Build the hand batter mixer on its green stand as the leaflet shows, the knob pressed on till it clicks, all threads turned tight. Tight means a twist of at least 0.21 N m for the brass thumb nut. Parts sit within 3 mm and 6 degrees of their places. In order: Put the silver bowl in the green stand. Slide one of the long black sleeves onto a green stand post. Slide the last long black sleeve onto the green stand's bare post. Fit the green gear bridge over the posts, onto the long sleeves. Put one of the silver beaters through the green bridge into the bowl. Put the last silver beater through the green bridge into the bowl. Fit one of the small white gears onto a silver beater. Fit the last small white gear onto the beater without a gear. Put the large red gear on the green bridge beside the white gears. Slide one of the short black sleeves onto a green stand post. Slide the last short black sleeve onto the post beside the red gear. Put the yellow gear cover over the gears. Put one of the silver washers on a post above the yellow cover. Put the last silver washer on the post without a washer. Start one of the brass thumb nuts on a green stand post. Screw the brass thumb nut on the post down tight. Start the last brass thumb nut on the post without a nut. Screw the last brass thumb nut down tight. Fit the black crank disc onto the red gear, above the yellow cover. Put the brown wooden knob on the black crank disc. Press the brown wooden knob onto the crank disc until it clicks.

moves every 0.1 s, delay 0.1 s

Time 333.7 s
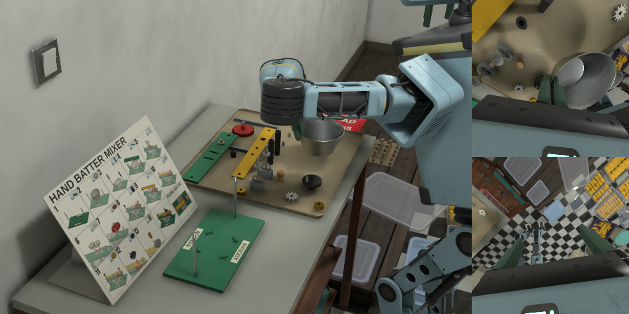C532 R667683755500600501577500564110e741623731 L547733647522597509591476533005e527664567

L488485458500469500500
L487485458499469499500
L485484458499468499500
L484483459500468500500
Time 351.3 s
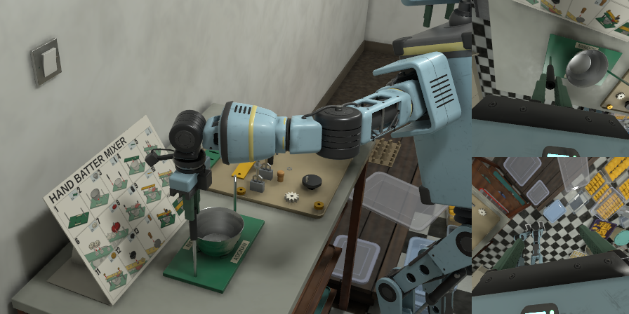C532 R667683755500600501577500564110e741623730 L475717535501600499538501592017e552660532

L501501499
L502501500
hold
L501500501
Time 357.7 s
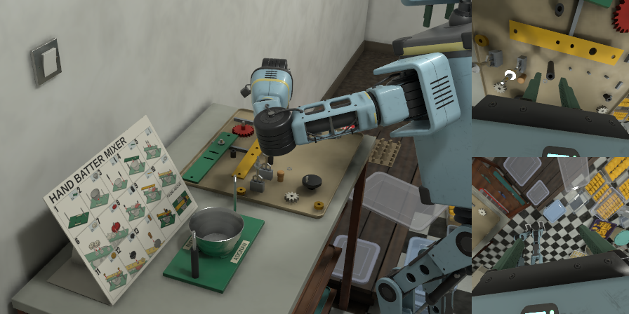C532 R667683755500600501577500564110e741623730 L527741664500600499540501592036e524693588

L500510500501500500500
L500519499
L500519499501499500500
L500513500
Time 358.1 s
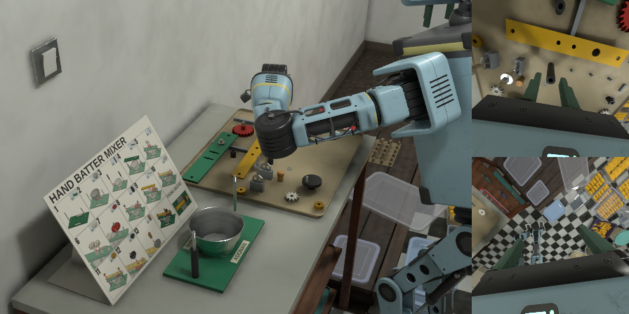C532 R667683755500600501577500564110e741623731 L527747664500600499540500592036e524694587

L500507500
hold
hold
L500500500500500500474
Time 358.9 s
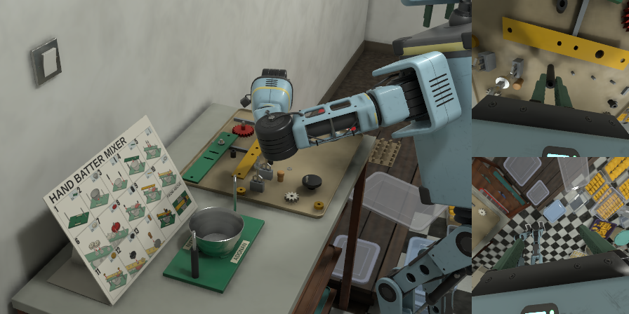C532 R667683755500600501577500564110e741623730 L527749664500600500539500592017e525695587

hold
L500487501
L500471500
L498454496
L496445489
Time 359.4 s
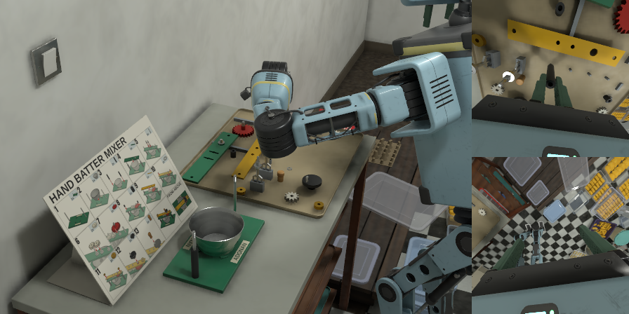C532 R667683755500600501577500564110e741623730 L527741664500600500539500592017e524693587

L491444476
L486451463
L482462452
L479471446
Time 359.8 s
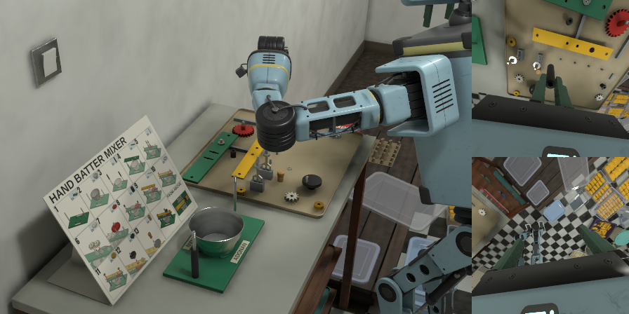C532 R667683755500600501577500564110e741623731 L522718652500600500539500592017e524684579

L478476443
L478477442500499500500
L478477442
L478477443
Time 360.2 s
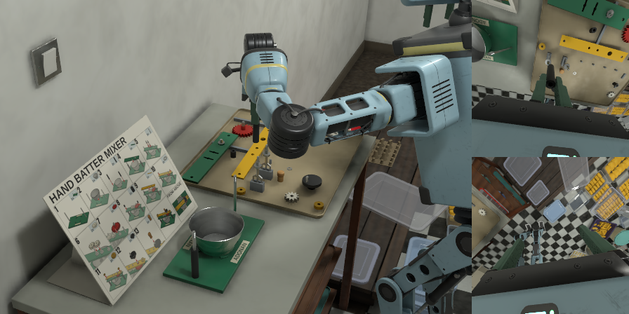C532 R667683755500600501577500564110e741623731 L514709631500600500539500592017e530675558

L478477443500500500500
L478478443
L480481447e522490475
L483487455500499500500
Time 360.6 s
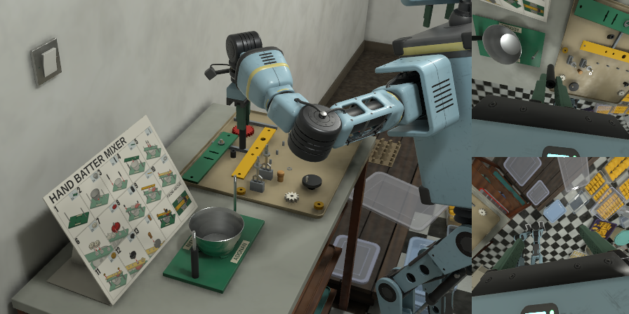C532 R667683755500600501577500564110e741623731 L503698603500600501539500592017e541666541

L489501472
L495514489
L499515499
L500509500
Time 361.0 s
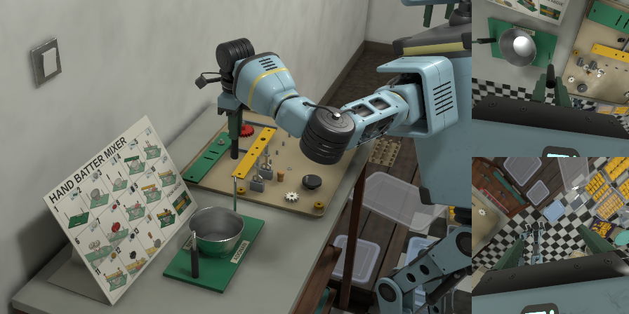C532 R667683755500600501577500564110e741623731 L499699593500600501538499593017e547664535

L500504500
hold
hold
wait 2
L500511500499500500500
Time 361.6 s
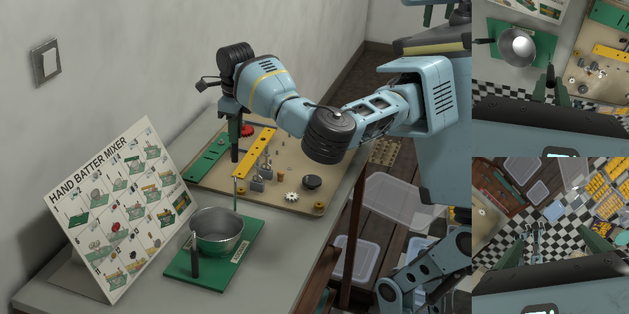C532 R667683755500600501577500564110e741623730 L499701593500600500538500593017e547664535

L501522499
L501524499499500500500
L500519499
L500511500
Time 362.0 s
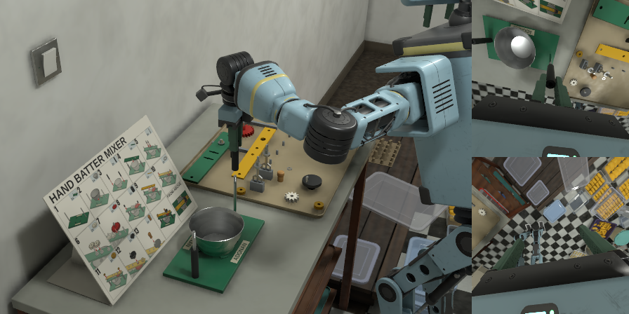C532 R667683755500600501577500564110e741623731 L499707593500600499538501593017e548663534

L500503500
hold
hold
L500500500
L500501500
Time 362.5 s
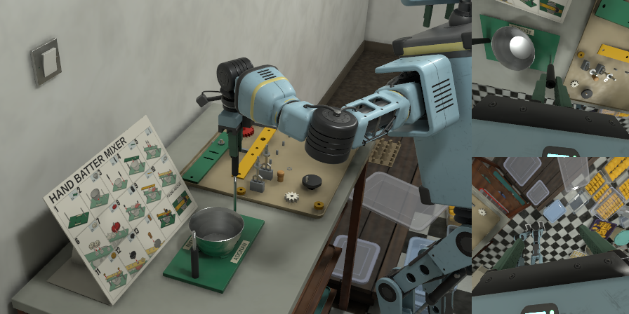C532 R667683755500600501577500564110e741623730 L499711593500600499538501592017e549663534

L500502500
L500504500
L500505500
L500505500
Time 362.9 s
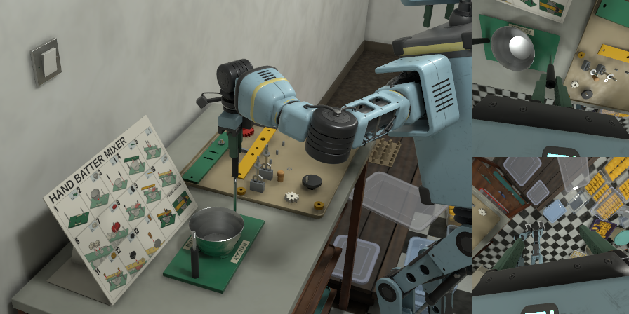C532 R667683755500600501577500564110e741623731 L499712593500600499538501592017e549663534

L500505500
L500505500
L500505500
L500506500
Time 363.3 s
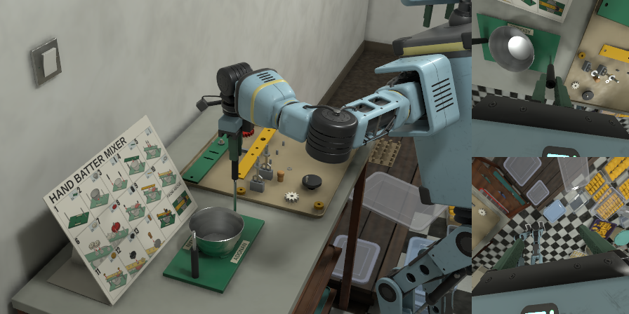C532 R667683755500600501577500564110e741623730 L499714593500600499538501592017e549663534

L500506500
L500505500
L500505500
hold
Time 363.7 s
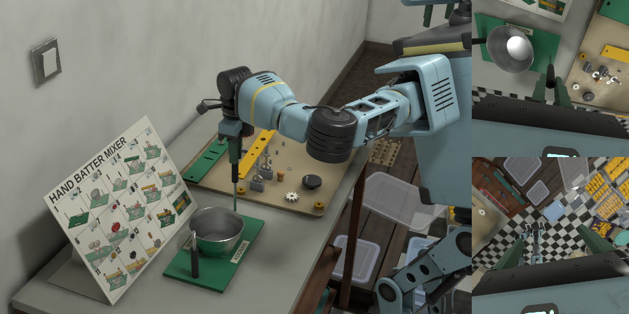C532 R667683755500600501577500564110e741623730 L499717593500600499538501592017e549663534

hold
hold
L500510500
L500522500
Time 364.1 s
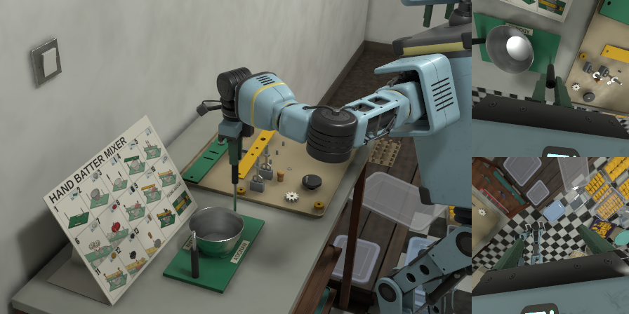C532 R667683755500600501577500564110e741623730 L499718593500600499538501592017e549663534

L500532500
L499537500e497505502
L499540500e496506503
L500539500e495505504
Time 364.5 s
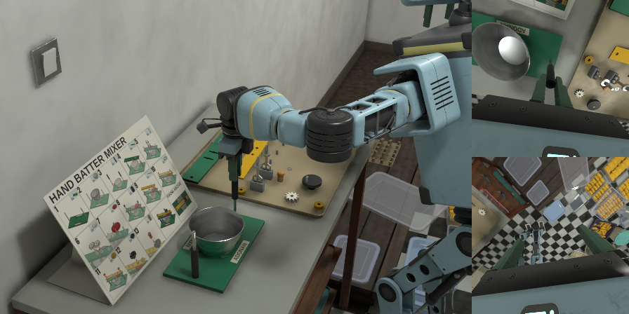C532 R667683755500600501577500564110e741623731 L499732592500600499538501592017e548664534

L500532499
L500524499
L500517500
L500510500
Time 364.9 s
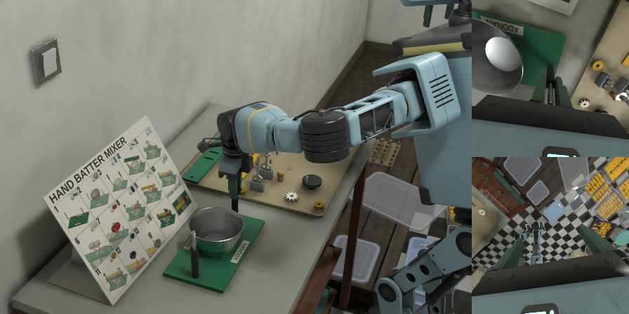C532 R667683755500600501577500564110e741623730 L499745592500600499538501592017e546665536

L500504500
L500501500
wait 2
L500501500500500500511
hold
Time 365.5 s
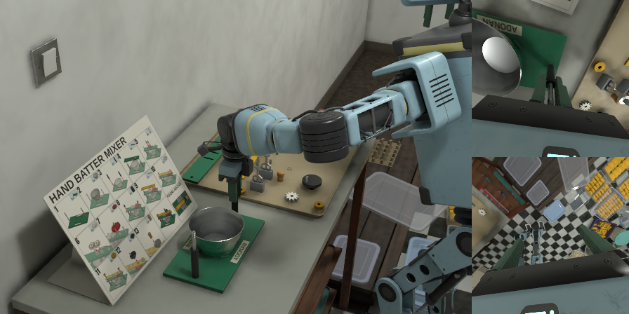C532 R667683755500600501577500564110e741623730 L499747592500600499538501592017e546666536

hold
hold
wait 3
L500488500
L500475500
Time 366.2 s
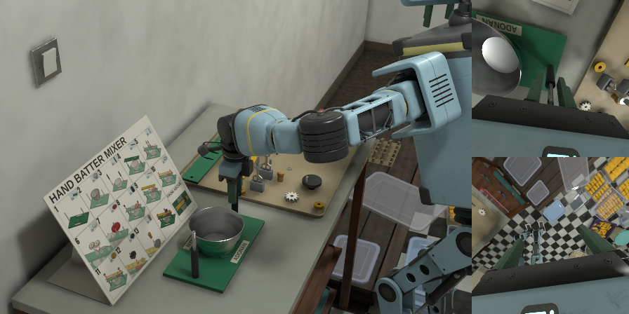C532 R667683755500600501577500564110e741623730 L499747592500600499538501592028e546666537

L500459500
L499450502500501500533
L497457513500508500500
L494473526500516500500
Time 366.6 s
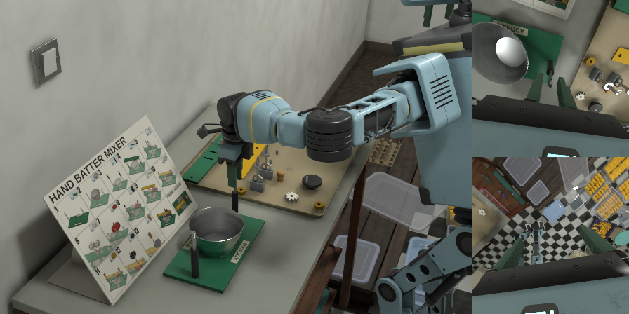C532 R667683755500600501577500564110e741623730 L499731593500600499538501592032e548663534

L490494537500522500500
L488510543500526500500
L488517545500527501500
L489517544501527501500
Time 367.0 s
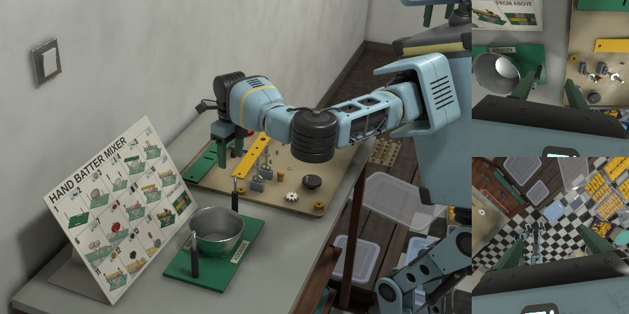C532 R667683755500600501577500564110e741623731 L495726607499600500564501576061e539669543

L489517544501527501500e478518535
L488517544501527500500e480516537
L488517545501527500500
L489518544501527501500
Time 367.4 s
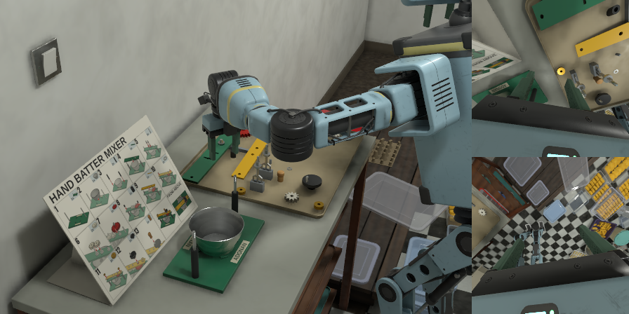C532 R667682755500600501577500564110e741623730 L491734626499600501589501545061e530677559

L489516545502527501500
L489516544501527500500
L489517544501527500500
L489517544501527500500
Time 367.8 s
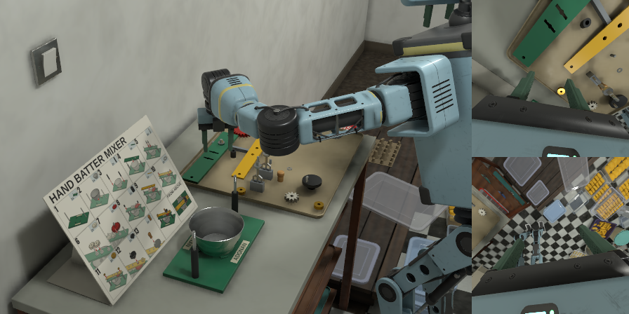C532 R667683755500600501577500564110e741623730 L486741645500600503600500506061e524684577

L489517542501526500500
L490516539501524501500
L493515530501519501500
L495515521501513500500
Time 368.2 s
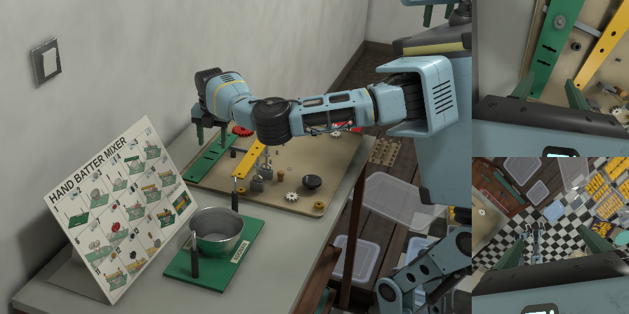C532 R667683755500600501577499564110e741623730 L482748664502600503595500468061e523689597

L497513510501506500500
L499509504
L499505500
L500502500500500500500
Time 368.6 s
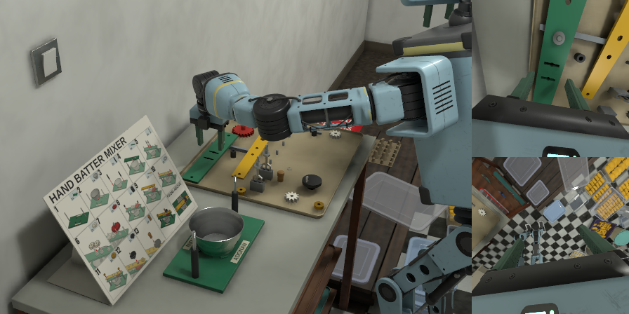C532 R667683755500600501577500564110e741623731 L481754669502600504590500457061e524691604

hold
hold
hold
L500507500
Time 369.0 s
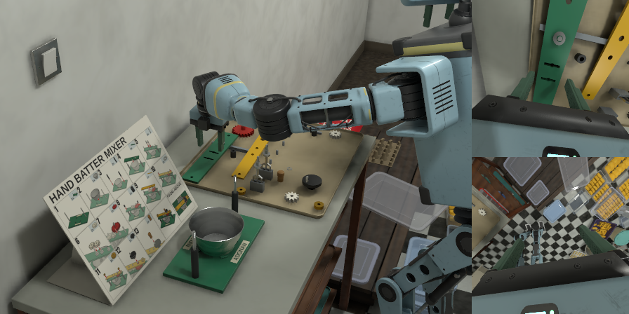C532 R667683755500600501577500564110e741623730 L481754670502600504590500457061e524692605

L500514501500501501500
L501519501
L500518501
L500515500
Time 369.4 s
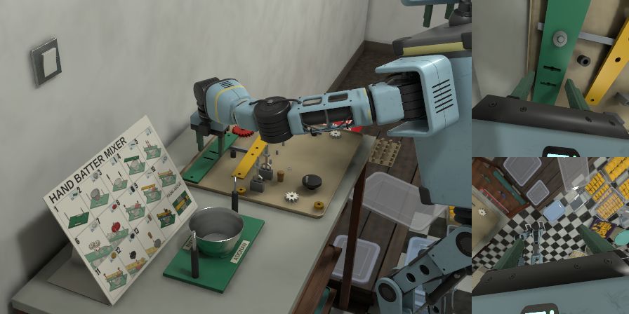C532 R667683755500600501577500564110e741623730 L481760670501600504590501456061e525694605

L500509501
hold
L500501500
L500500500500499500486
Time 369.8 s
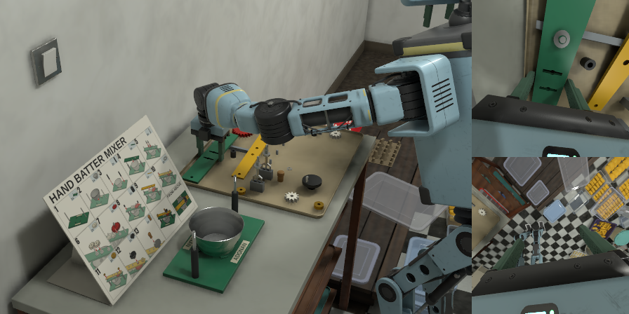C532 R667683755500600501577500564110e741623730 L481764670501600504590501456061e525696606

hold
hold
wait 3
L500488500
L500473500
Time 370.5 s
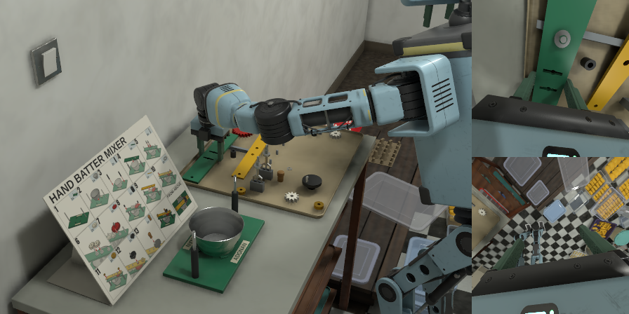C532 R667683755500600501577500564110e741623731 L481764670501600504590501456056e525696606

L500455498
L502444493
L505443480
L508451465
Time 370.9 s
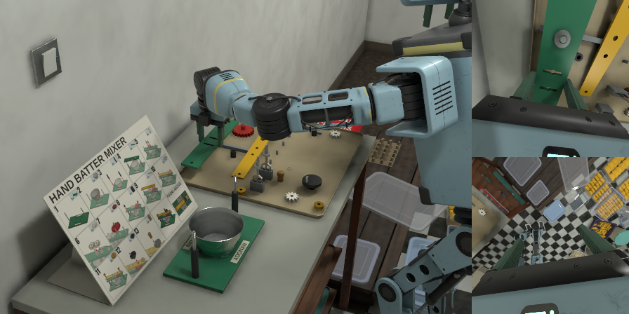C532 R667683755500600501577500564110e741623730 L481750669501600504590501457056e523689602

L510466450
L512478442499499500500
L514486438
L514488437499499500500
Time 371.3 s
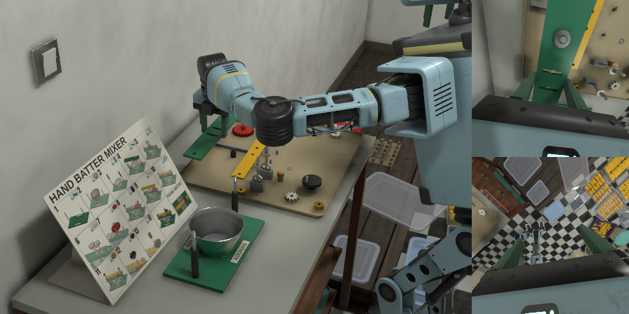C532 R667683755500600501577500564110e741623731 L484732653501600504590501457056e523682581

L514489437499498499500
L513489437499498499500
L513489437499499500500
L514489437499499500500
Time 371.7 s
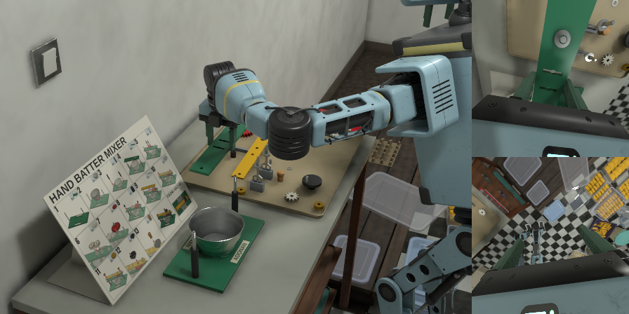C532 R667683755500600501577500564110e741623731 L490727623500600503591501459056e531675556

L514488438499499500500
L514489438499499500500e538479460
L514489439499499500500e540482464
L513489440499498500500e539486469
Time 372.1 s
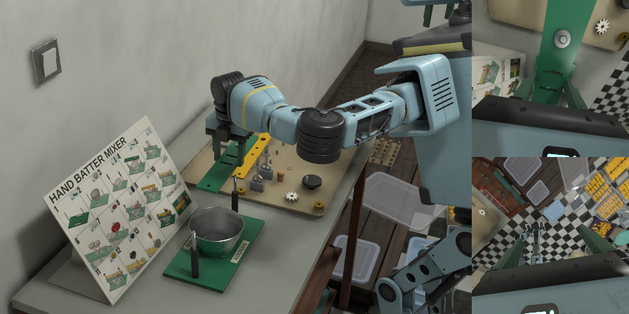C532 R667683755500600501577500564110e741623731 L495723599500600502592501460056e546665536

L512492445
L510499455499499500500
L506509473
L501514490
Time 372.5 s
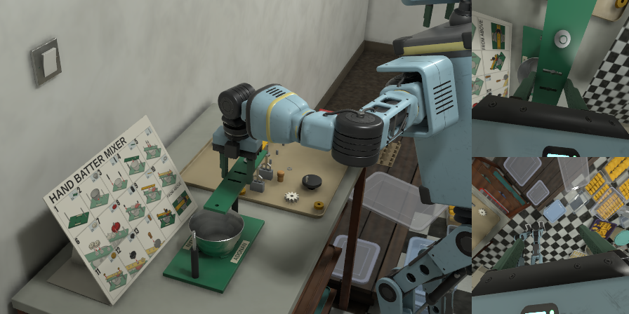C532 R667683755500600501577500564110e741622731 L500719574499600501592501462056e562660525

L500513499
L500508501
hold
hold
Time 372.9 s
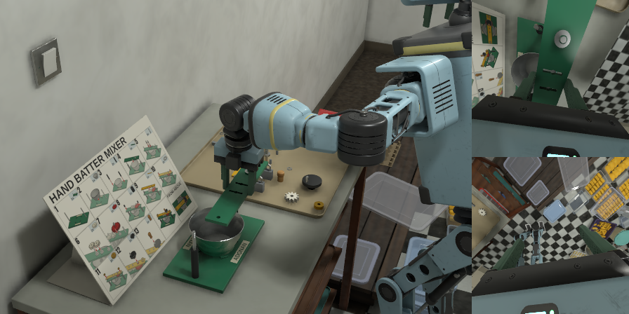C532 R667683755500600501577500564110e741622731 L501725570500600500592500462056e563659524

L500499500
hold
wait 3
L491499496
L481500491
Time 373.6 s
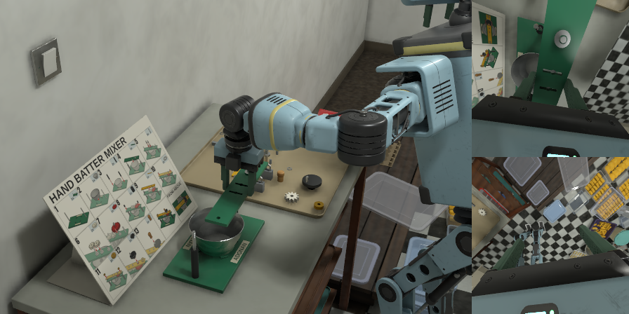C532 R667683755500600501577500564110e741622731 L501725570500600500592500462056e563659524

L474501487499500500500
L472502486499500501500e486508508
L477503489
L486504493
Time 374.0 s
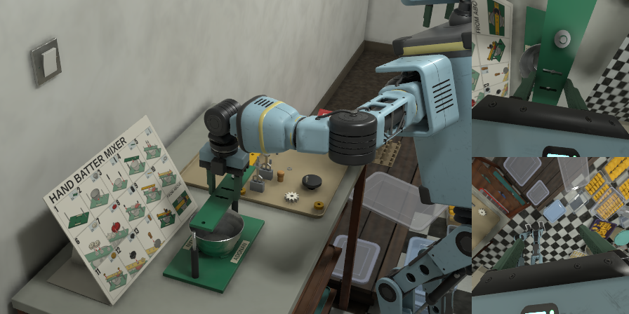C532 R667683755500600501577500564110e741622731 L491726565500600499592500462056e558661527

L494503497
hold
L500499500
hold
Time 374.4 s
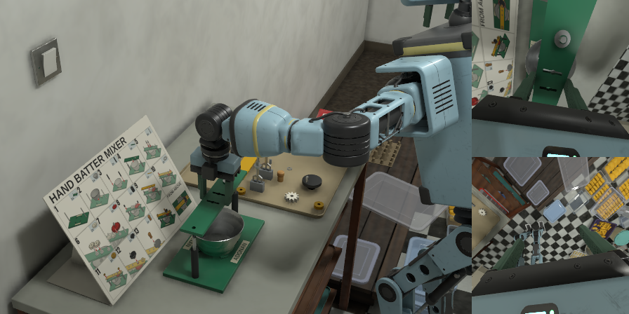C532 R667683755500600501577500564110e741623730 L487727563499600499592501462056e556662528

hold
L500500500
L500501500
L500502500
L500503500
L500503500
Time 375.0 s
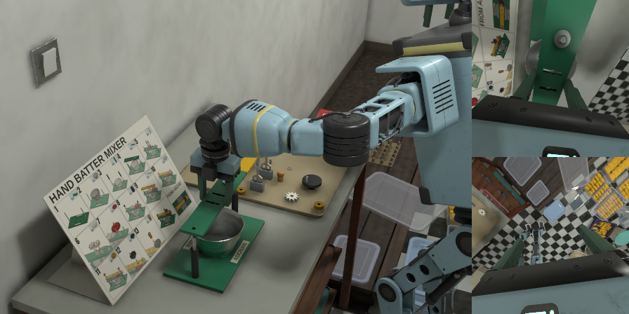C532 R667683755500600501577500564110e741623731 L487728563499600499592501462056e556662528

L501503500
hold
hold
hold
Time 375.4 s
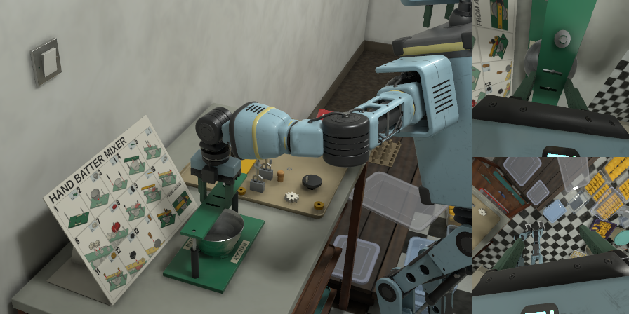C532 R667683755500600501577500564110e741623731 L487730563499600499592501462056e556662528

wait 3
L500500500
L500502500
L500503500
L500504500
L500504500
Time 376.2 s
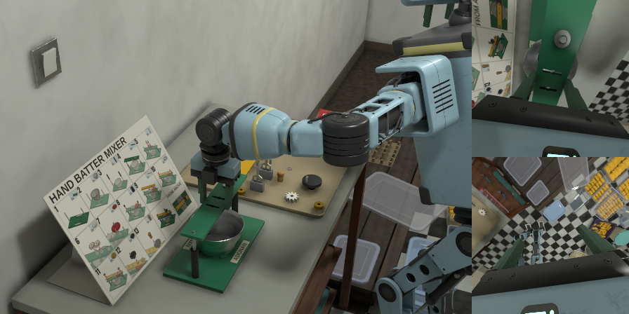C532 R667683755500600501577500564110e741623731 L487731563499600499592501462056e555662528

L500504500
L500503501
L500503501
L500504500
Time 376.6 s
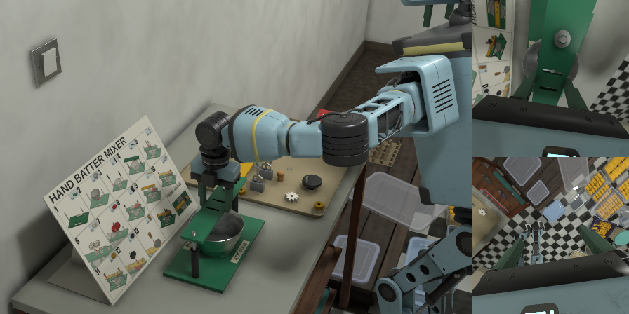C532 R667683755500600501577500564110e741623731 L487733563499600499592501462056e555663529

hold
hold
hold
L500510500
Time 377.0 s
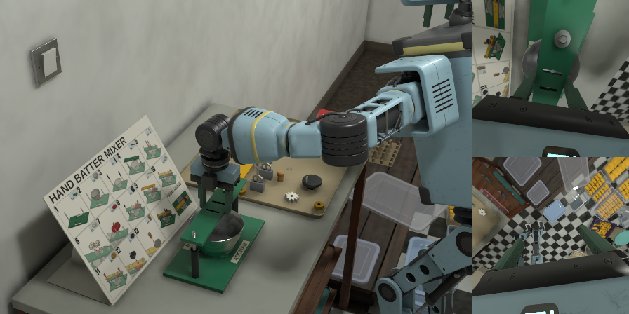C532 R667683755500600501577500564110e741623731 L487734563499600499592501462056e555663529

L500520500
L500520500
L500512500
L501505500
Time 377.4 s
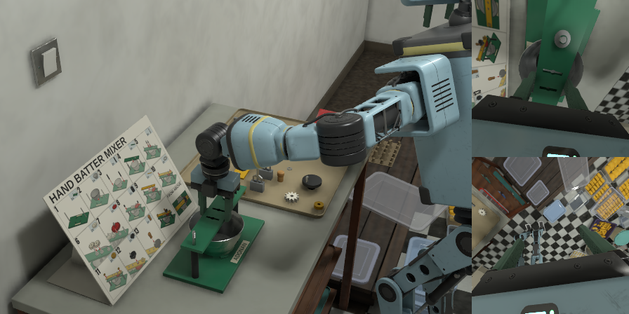C532 R667683755500600501577500564110e741623730 L487741563499600499592501462056e553663530

hold
hold
L500501500
L500499500
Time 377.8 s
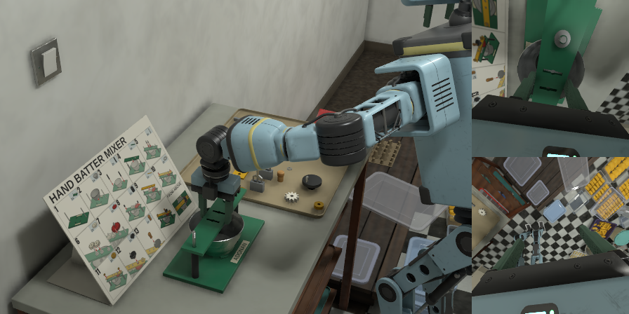C532 R667683755500600501577500564110e741623730 L487742563499600499592501462056e553663530

hold
hold
hold
L500500500500500500510
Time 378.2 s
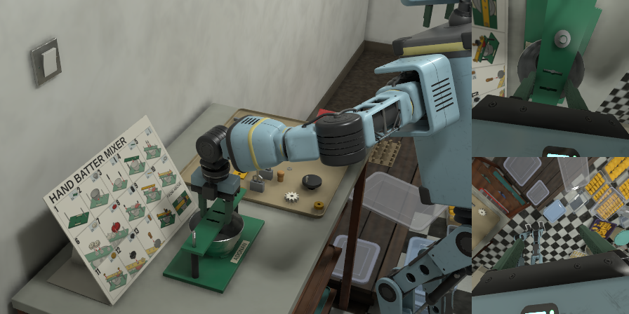C532 R667683755500600501577500564110e741623731 L487742563499600499592501462056e553663530

hold
hold
hold
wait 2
L500490500
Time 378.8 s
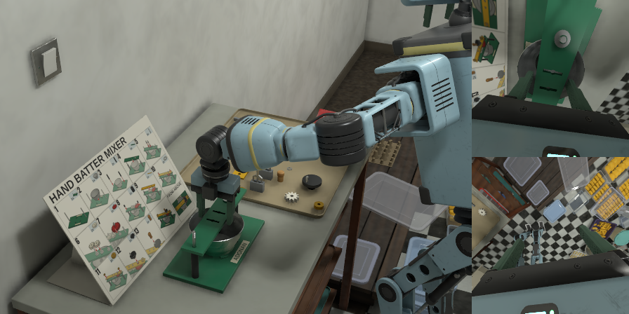C532 R667683755500600501577500564110e741623731 L487742563499600499592501462066e553663530

L501478502
L504465510
L509460521500500500460
L515470536500501500460
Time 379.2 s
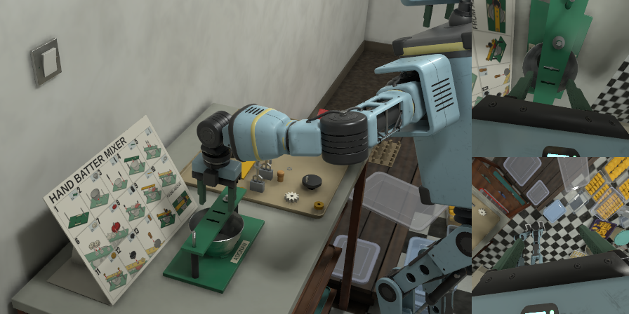C532 R667683755500600501577500564110e741623731 L488731566499600499592501462066e555662529

L521486549499501500460e492505505
L523497555
L523500556500501499500
L524501555
